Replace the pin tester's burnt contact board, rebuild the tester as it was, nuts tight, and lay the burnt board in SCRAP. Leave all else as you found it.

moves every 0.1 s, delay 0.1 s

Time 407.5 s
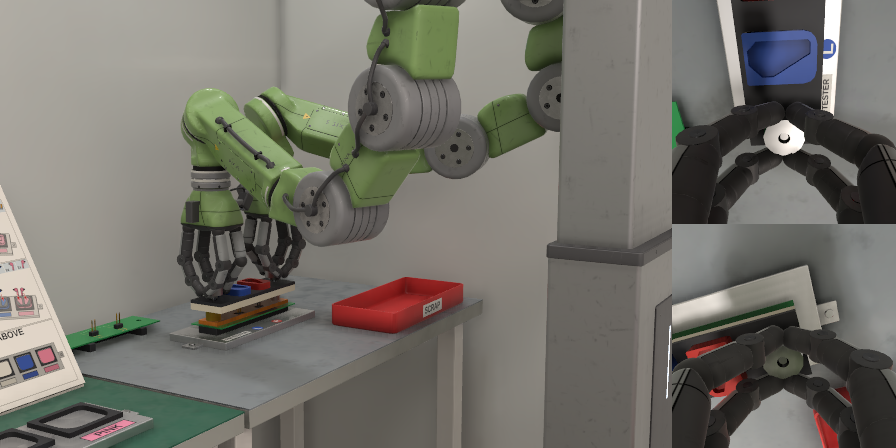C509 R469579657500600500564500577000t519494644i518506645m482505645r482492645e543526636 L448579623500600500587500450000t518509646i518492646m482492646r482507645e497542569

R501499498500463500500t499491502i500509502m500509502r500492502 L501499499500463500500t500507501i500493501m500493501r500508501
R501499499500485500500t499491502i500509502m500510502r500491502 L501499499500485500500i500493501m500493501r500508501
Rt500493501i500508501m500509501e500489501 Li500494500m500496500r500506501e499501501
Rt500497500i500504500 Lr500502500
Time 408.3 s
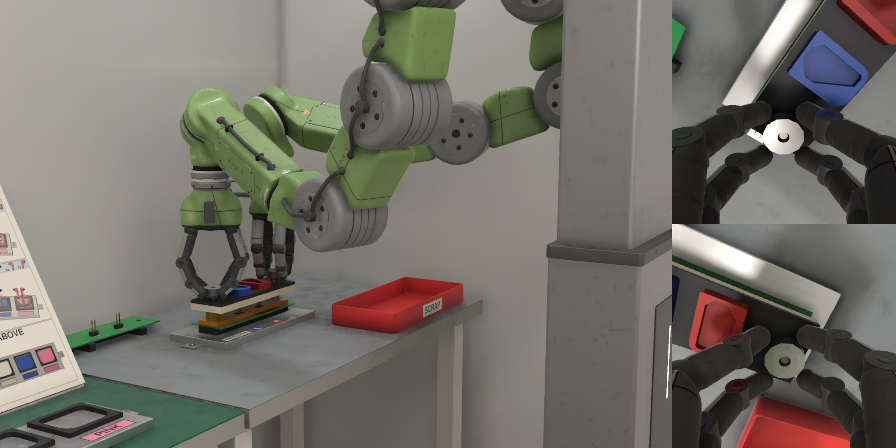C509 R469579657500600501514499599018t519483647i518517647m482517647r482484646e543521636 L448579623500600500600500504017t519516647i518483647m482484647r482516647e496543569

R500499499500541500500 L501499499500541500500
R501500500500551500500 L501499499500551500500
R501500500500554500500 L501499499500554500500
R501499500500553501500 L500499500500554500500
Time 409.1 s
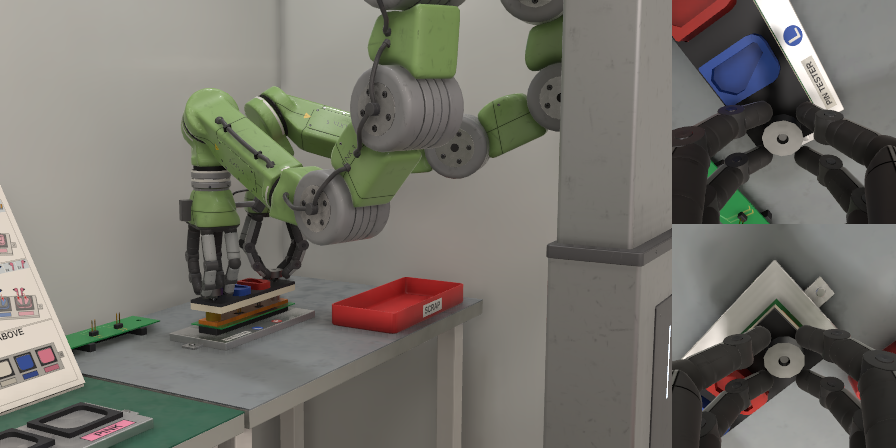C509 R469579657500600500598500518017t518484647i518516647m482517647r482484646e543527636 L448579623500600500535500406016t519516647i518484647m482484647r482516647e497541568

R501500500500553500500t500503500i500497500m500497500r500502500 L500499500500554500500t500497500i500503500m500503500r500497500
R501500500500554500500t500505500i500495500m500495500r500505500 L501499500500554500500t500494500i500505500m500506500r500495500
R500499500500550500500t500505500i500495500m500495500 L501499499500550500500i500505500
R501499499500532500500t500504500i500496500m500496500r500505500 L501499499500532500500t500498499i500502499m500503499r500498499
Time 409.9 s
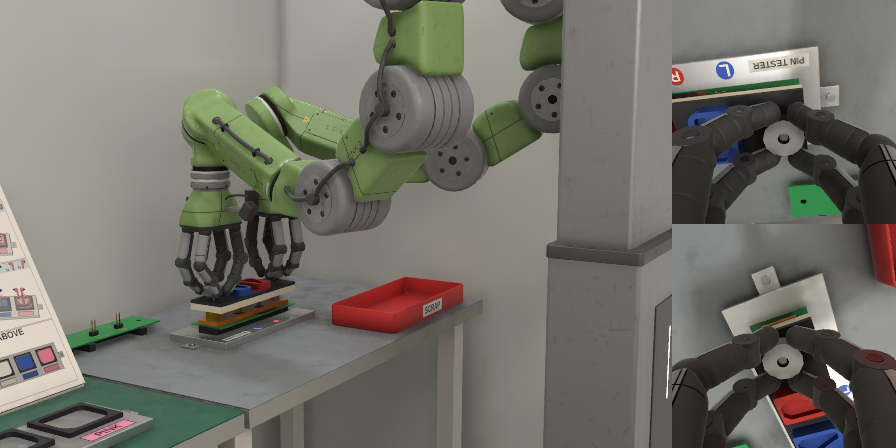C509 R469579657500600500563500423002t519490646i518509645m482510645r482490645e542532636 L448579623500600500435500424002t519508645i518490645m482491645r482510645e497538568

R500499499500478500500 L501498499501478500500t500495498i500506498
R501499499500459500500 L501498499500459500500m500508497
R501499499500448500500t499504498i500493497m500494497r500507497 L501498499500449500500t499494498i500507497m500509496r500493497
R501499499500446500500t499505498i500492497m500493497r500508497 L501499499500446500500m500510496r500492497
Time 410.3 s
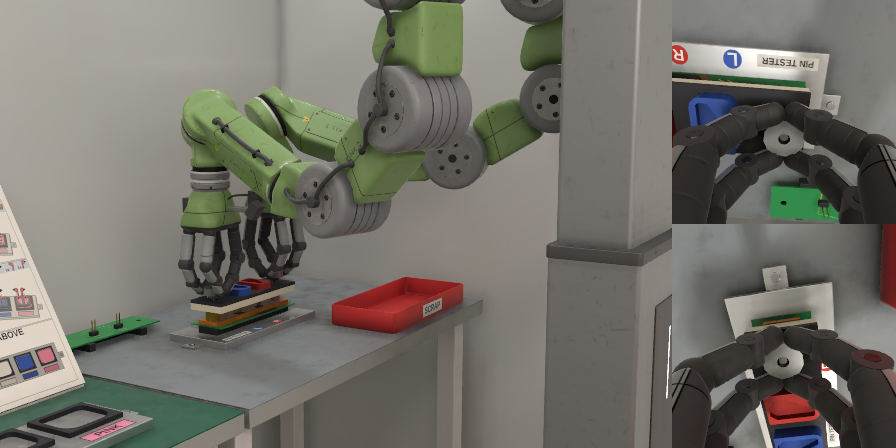C509 R469579657500600500583500444000t519493645i518508645m482506645r482492645e542530636 L448579623500600500459500409000t519507645i518493645m482492645r482508645e497539568

R501499499500446500500i500491496m500492497r500509497 L501499499500446500500i500508497
R501499499500446500500 L501499499500446500500t500494497r500492497
R501499499500447500500m500493497r500508497 L501499499500447500500i500509496r500491496
R501499499500446500500i500493497m500494497r500507497 L501499499500446500500t500496498i500507497m500508497r500493497
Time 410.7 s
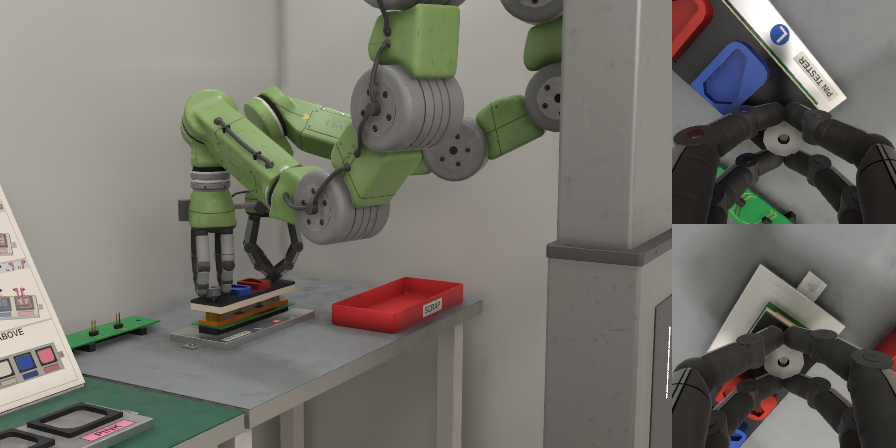C509 R469579657500600500598500518000t519493645i518507645m482506645r482492645e543527636 L448579623500600500534500406000t519507645i518493645m482493645r482507645e497541568

R501499499500446500500t500503499i500495499m500496499r500505499 L501499499500446500500t500499499i500502499m500503499r500498499
R501499499500446500500t500502499i500496499m500497499r500504499 L501499499500446500500t500501500i500499500m500499500r500501500
R501499499500446500500t500499500i500498499m500500499r500501499 L501499499500446500500t500501500i500498500m500499500r500502500
R501499499500450500500t499495500i500504500m500505500r500496500 L501499499500450500500t499502500i500498500m500498500r500502500
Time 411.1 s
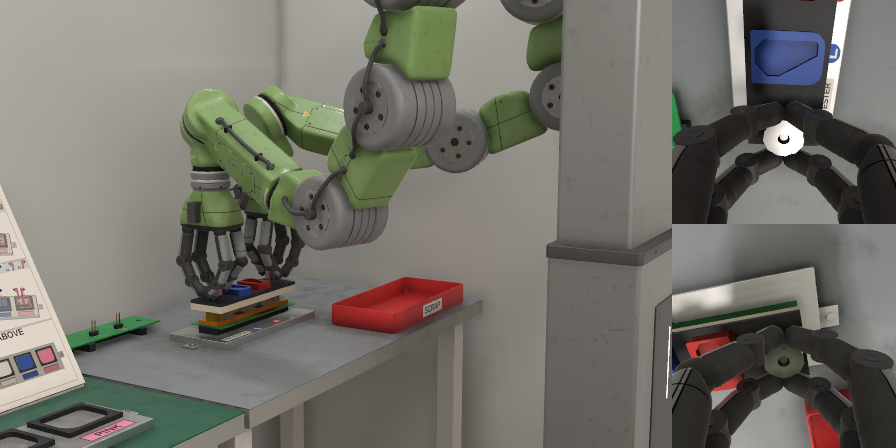C509 R469579657500600500558499581000t519493646i518508646m482507645r482492646e543524636 L448579623500600500590500457000t519507645i518492645m482492645r482508645e496543569

R501499499499468500500t499492501i500507501m500509501r500492501 L501499499500468500500t499503500i500497500m500498500r500503500
R501499499500487500500t499492501i500507501m500509502r500492501 L501499499500487500500t499504500i500496500m500496500r500505500
Rt500494501i500506501m500508502 Lt500504500i500496500m500496499r500505500
Rt500498500i500503500m500503501 Lt500502500i500496500
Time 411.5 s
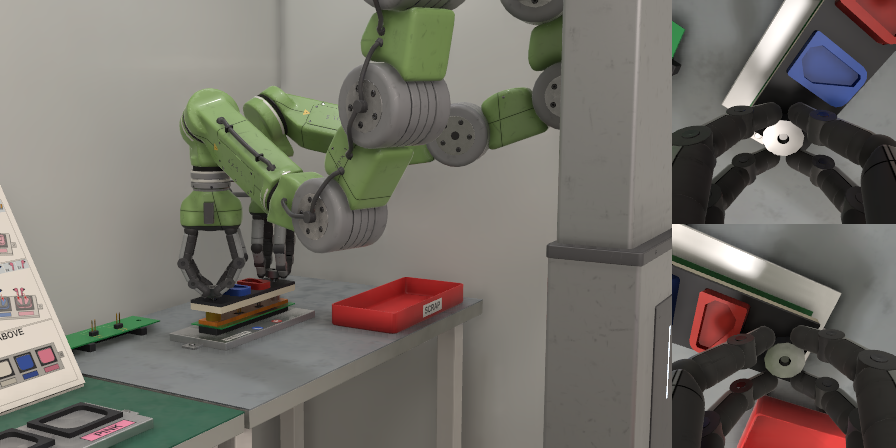C509 R469579657500600500514500599012t518485646i518514646m482514646r482486646e543522636 L448579623500600500600500503005t518511645i518490645m482489645r482510645e496543569

Ri500501500 Lt500503501i500494501m500496501r500504501
Rt500501500m500499500 Lt500505501i500491501m500495501r500505501
Lt500505501i500491502m500495501
Lt500504501i500497501r500503501
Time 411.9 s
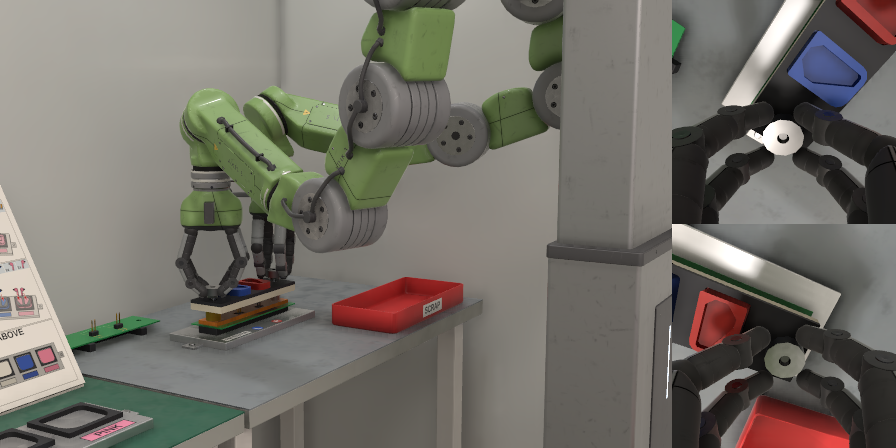C509 R469579657500600501514499599017t518483646i518517647m482517647r482484646e543522636 L448579623500600500600500504016t518515646i518483645m482485646r482516645e496543569

Lm500498501r500502501
hold
Lt500501500
hold
Lr500501500
R501499499500503500500 L501498500500504500500t500497500i500502500m500503500r500498500
R501497499500516501500 L501496500500523500500t500498499m500503499
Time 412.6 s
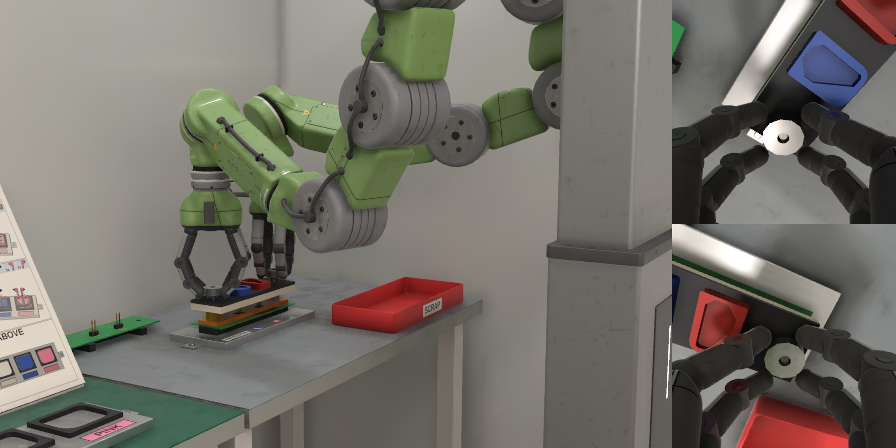C509 R469579657500600501514499599017t518484647i518517647m482516647r482484646e543522636 L448579623500600500600500503023t518519647i518480646m482481647r482519646e496543569

R500494500500530501500t500497500i500503500m500503500r500497500 L501494499500544500500t500497499i500504499m500505498r500495499
R501495500500538500500t500491500i500508500m500509500r500492500 L501495499500556500500t500501499i500500499m500500499r500499499
R501498499500539500500t500491500i500509500m500509500r500491500 L500498499500558500500t500506500i500495500m500494500r500506500
R501500499500539500500m500507500 L500499500500558500500t500509501i500491501m500490501r500510501
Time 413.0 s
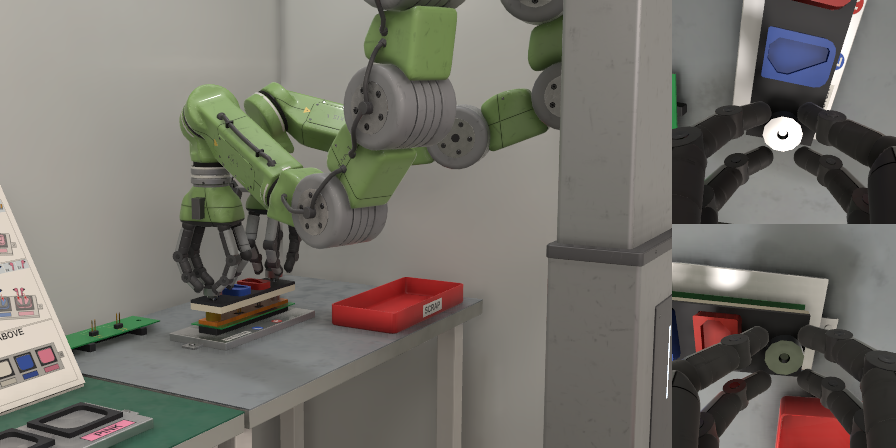C509 R469577657500600500548500588023t518480647i518519647m482519647r482481646e543523636 L448577623500600500588500453018t518517646i518483645m482485645r482516646e496542569

R500500500500539500500 L501499500500559500500m500491501r500509501
R500499500500539500500t500499500 L501499499501559500500m500495501
R501499499500539500500 L501500499501558500500
R501499499500539500500 L501500499500558500500
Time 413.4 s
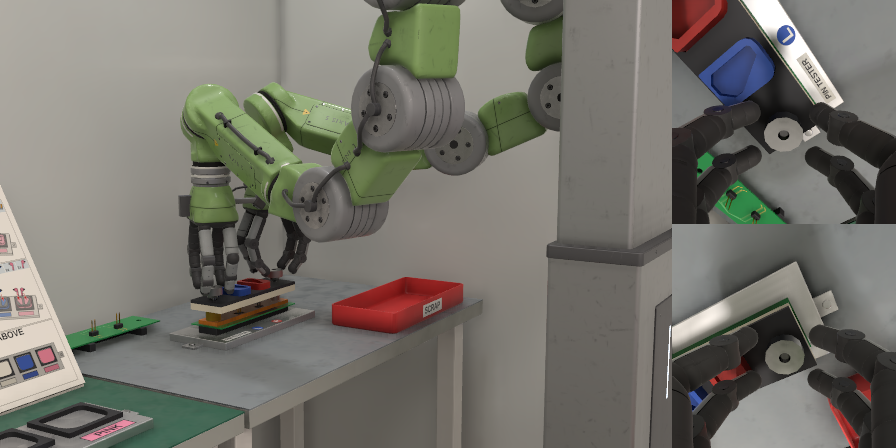C509 R469577657500600500587500549036t518474647i518526647m482526647r482474646e543526636 L448577623500600500524500403034t518525647i518475646m482475646r482525647e497540569

R501499499500540500500 L501499500500558501500
R501499499500540500500 L501499500500558501500
R501500500500539500500 L501499499500558500500
R501500500500539500500 L501499499500558500500
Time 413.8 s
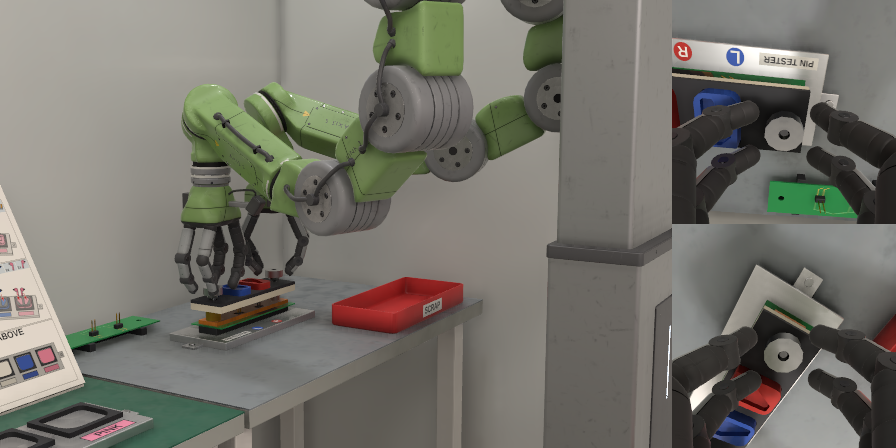C509 R469577657500600500600500494036t518474647i518526647m482526647r482474646e542528636 L448577623500600500444500417035t518526647i518474646m482474647r482526647e497537568

R501499500500539500500 L500499499500558500500
R501499499500539500500 L501500500500558500500
R500499499500539500500 L501499500500558501500
R500500499500539500500 L501499499500558501500
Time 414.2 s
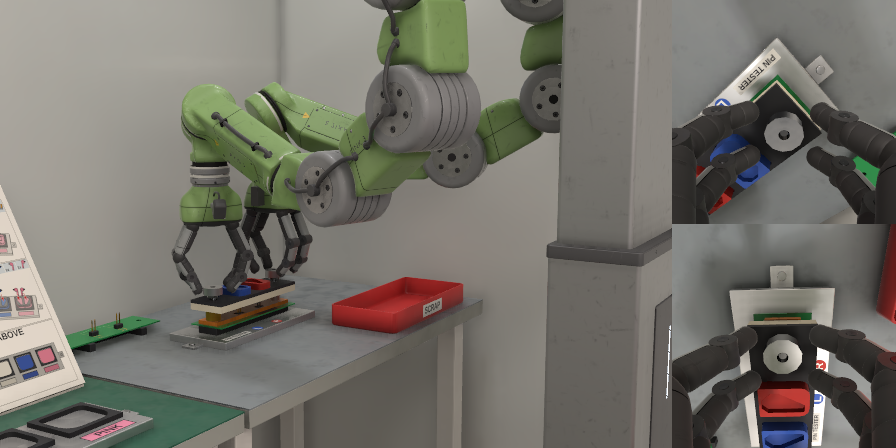C509 R469577657500600500581500441036t518474647i518526647m482526647r482474646e542531636 L448577623501600500401501485035t518526647i518474646m482474647r482526647e498534567

R501500500500539500500 L500499499500558500500
R504499500500540500500 L498500498500558500500
R507499500500540500500 L496500497500558500500
R509501499500539500500 L493501498500558500500
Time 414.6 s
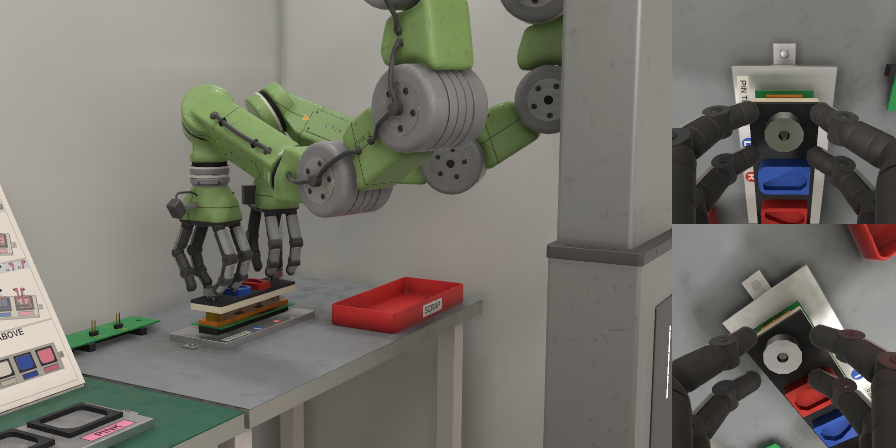C509 R469577657500600500537500407036t518474647i518526647m482526647r482474646e542533636 L447577623500600500423500563035t518526647i518474646m482474647r482526647e498531567

R510502497500539500500 L492501500500559500500
R507503495500539500500e506503498 L493502503501558501500
R505503494500539500500t500503500i500497500m500497500r500502500 L496503506501558500500t500497500i500502500m500503500r500497500
R501502494500539500500t500505500i500495500m500494500r500504500 L500502507500558500500t500495500i500504500m500505500r500495500
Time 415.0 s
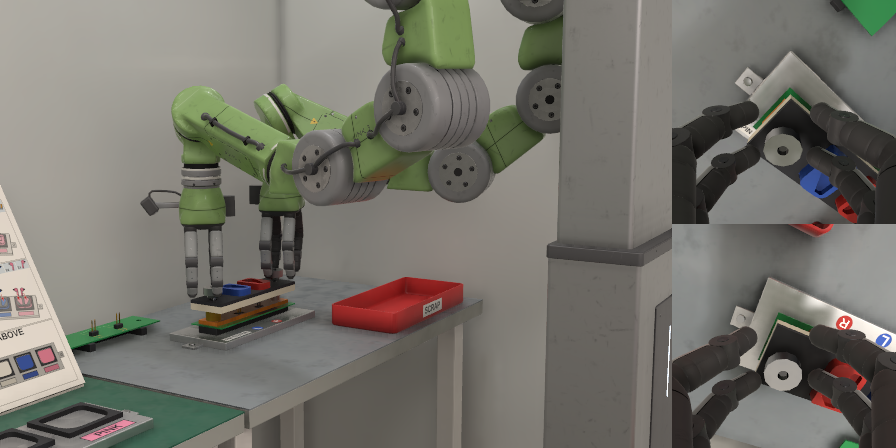C509 R473578656500600500481500402036t518474647i518526647m482526647r482474646e545536636 L444578623500600500495500600035t518526647i518474646m482474647r482526647e497528567

R499501495500537500500t500505500i500495500r500504500 L503501507500554500500t500495500i500504500m500505500r500495500
R499500497500522500500t500505500i500495500m500494500r500504500 L503500504501533501500t500495500i500504500m500505500r500495500
R501500499500502500500t500505500i500495500r500504500 L501499501501507501500t500496500i500504500m500505500r500495500
R503499503500474500500t500503500m500499500r500504500 L499499496500475500500i500504500m500501500r500499500
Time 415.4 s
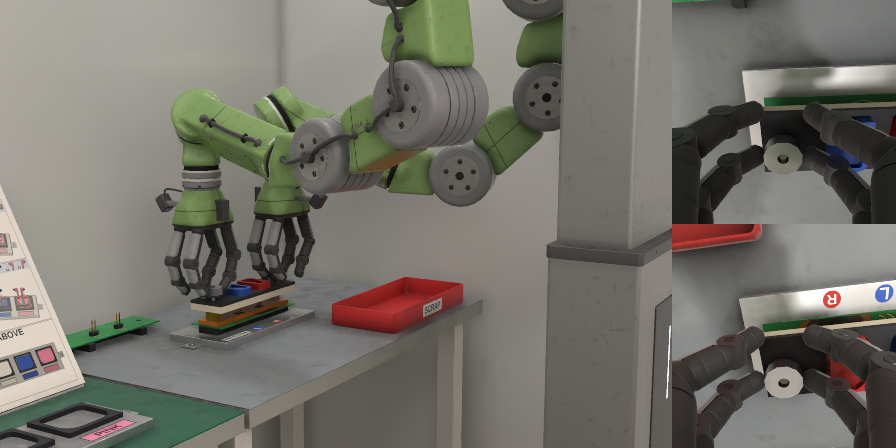C509 R472579654500600500438500421025t518480647i518521647m482521647r482478646e545537635 L444579626500600500561500580025t518520647i518478646m482479647r482521647e496525569

R504499506500451500500t500501499i500497499m500496498r500503499 L498499492500452500500t500498499i500503499m500505498r500496498
R503499508500441500500t500504498i500493497m500490496r500508497 L499500490500441500500t500495498i500507498m500510496r500491497
R501499509500439500500t500507497i500489496m500485495r500513496 L500499490500439500500t500493497i500510496m500515495r500486495
R499499509500438500500t500507498i500490496m500485495r500513496 L502499491500438500500m500514495
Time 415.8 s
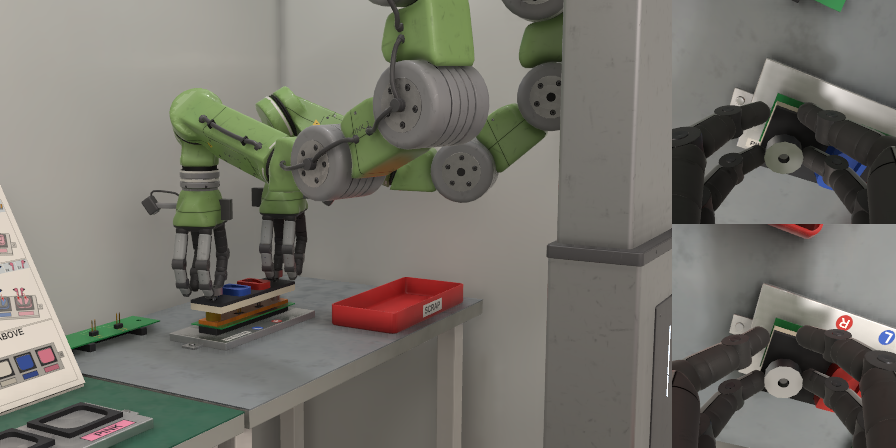C509 R473579656500600500490500400016t518484646i518516646m482520647r482479646e545535636 L443579623500600500510500599016t518516646i518483645m482480647r482520646e496527568

R497499508500438500500t500504499i500494498r500513496 L504499491500438500500
R495499507501439500500i500498499 L506499492500438500500
R494499506501439501500t500493503i500510504m500498500r500504500 L507499493500439500500
R493498504500438501500m500497500r500505500 L509499495500439499500
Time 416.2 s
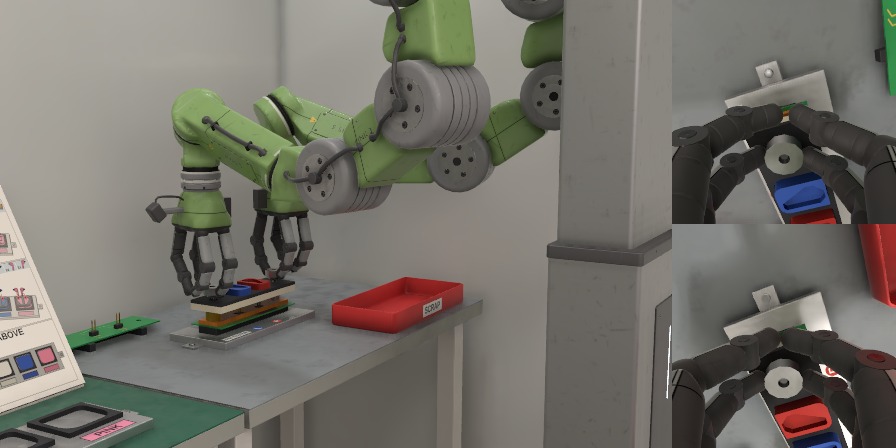C509 R472579660500600500571500429000t518490644i518506642m482519647r482479646e544531637 L445579620500600500429500570003t518510643i518491642m482481646r482520646e498531565

R492499502500438500500r500506500 L510500497500439499500
R491499500500439500500m500495499r500507499 L510499499500438500500
R491499498500439500500m500494499r500507499 L510499501500439500500
R493499496500438501500r500508498 L509499502500439499500
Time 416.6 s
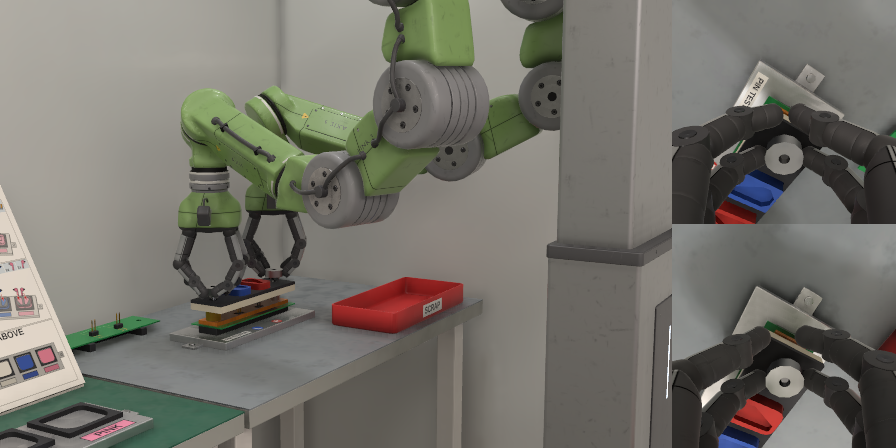C509 R468579661500600500600500509017t518483647i518516646m482521648r482480648e541527638 L448579619500600500400500490003t518510643i518491642m482481646r482520646e500535564

R494499494500439501500m500492498 L508499504500439499500
R495499492500439500500r500508498e497488498 L507499506500438500500
R496499492500443500500m500491497r500509498e497488498 L506499507500442500500
R498497494500463500500m500490497 L504497504500463500500
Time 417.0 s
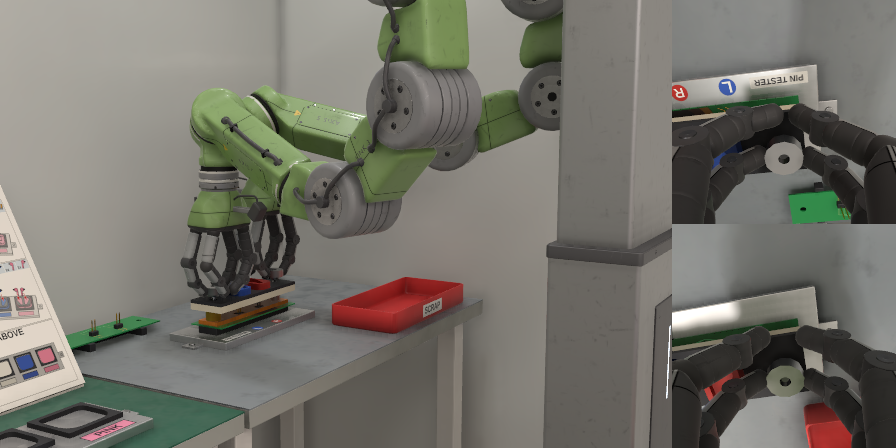C509 R465578659500600500556500583017t518483647i518516646m482521648r482480648e539523637 L451579621500600500444500417003t518510643i518491642m482481646r482520646e501539565

R500494497500485501500r500510497 L502495501500486500500
R501490499m500489496 L501490500
R502488499r500511496 L501487499500500500500
R501490500m500488496
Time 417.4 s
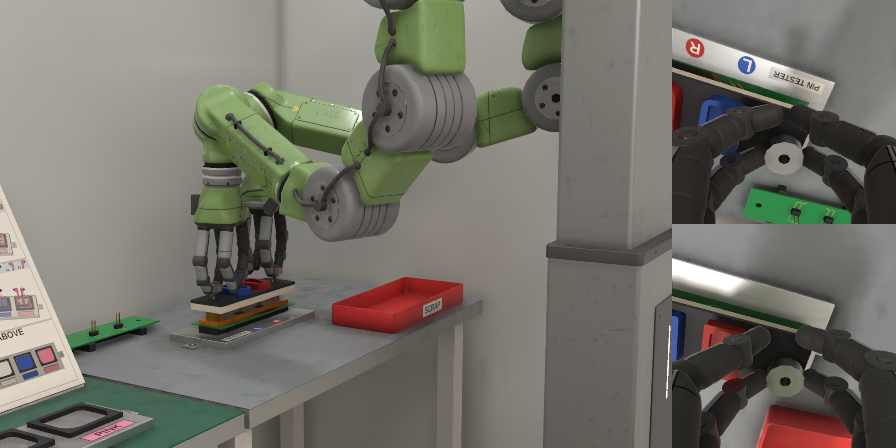C509 R465577658500600500526500597017t518483647i518516646m482520648r482480648e539521637 L452577622499600500474500403003t518510643i518491642m482481646r482520646e500539566

Rm500488496r500512496 L501496499
Rm500487495r500512495
hold
Rm500486495r500513495
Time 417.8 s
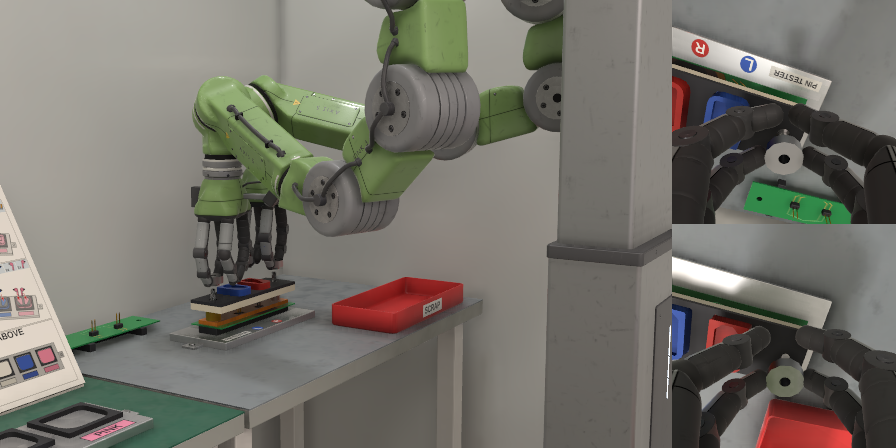C509 R465574658500600500526500597017t518483647i518516646m482520647r482480648e539520637 L452575622500600500474500403003t518510643i518491642m482481646r482520646e500538566

Rm500486495
Rr500514495 L500499500
R501496499m500485495r500515495 L497498500
R500492500500501500500 L493496502
R497489506500506500500m500484494r500516494e497498501 L483494506e488489510
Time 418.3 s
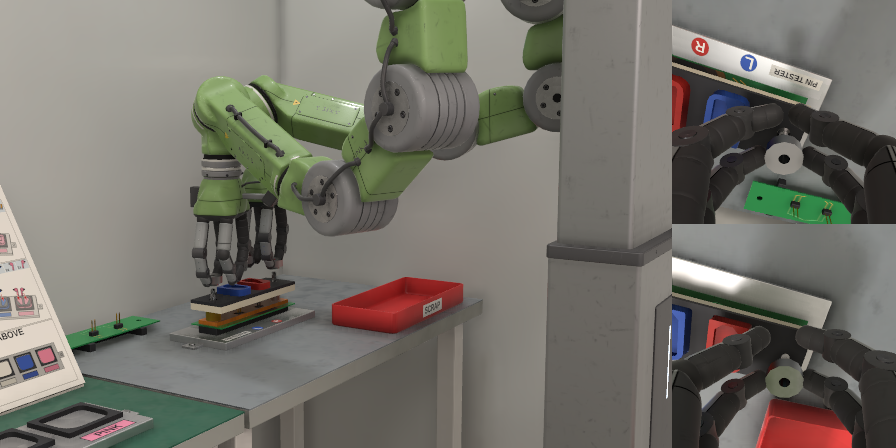C509 R465574658500600500526500597017t518483647i518516646m482520647r482480647e539520637 L452574622500600500474500403003t518510643i518491642m482481646r482520646e499538567

R494490515500513500500e489495508 L474494512e481484515
R490500524500521499500m500483494r500517494 L466501522e474485523
R487512531500527499500 L465511531
R485519535500531500500m500482494 L472521540
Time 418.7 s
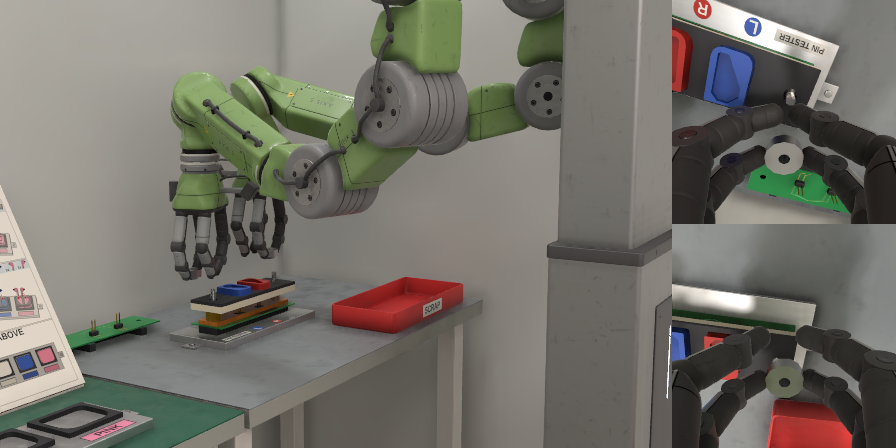C509 R462571664500600500542500591017t518483647i518516646m482519647r482480647e535518640 L442573627500600500474500403003t518510643i518491642m482481646r482520646e492532573

R484519537501533501500r500518493 L483525545
R485521537501533501500 L496529544501499501500
R486520536501533501500m500481493r500519493 L503530540
R487522533501531501500 L505529527
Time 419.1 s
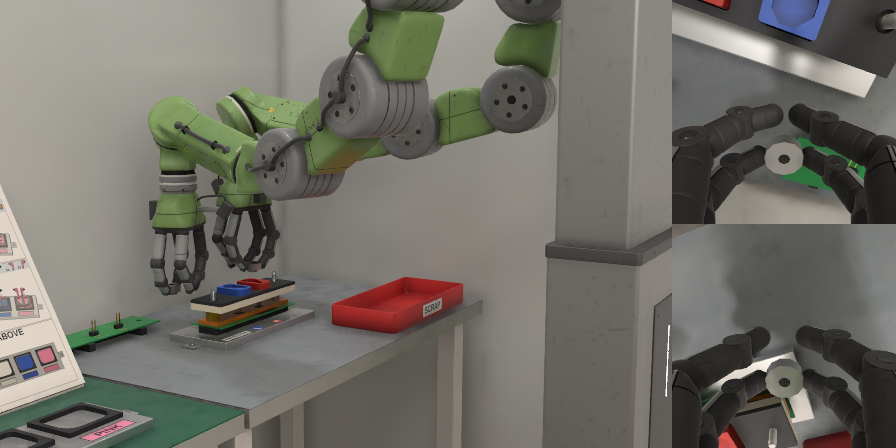C509 R455580679501600500578499562017t518483647i518516646m482519647r482481647e526520648 L433584644501600499474499403003t518510643i518491642m482481646r482520646e483528586

R488523530501527501500m500480493 L504525513
R491524519500518501500r500520492 L503518504
R495522509501509501500m500480492 L502510500
R499517502501503501500m500479492r500521492 L501504499501500500500t500504501i500496502m500508497r500491497
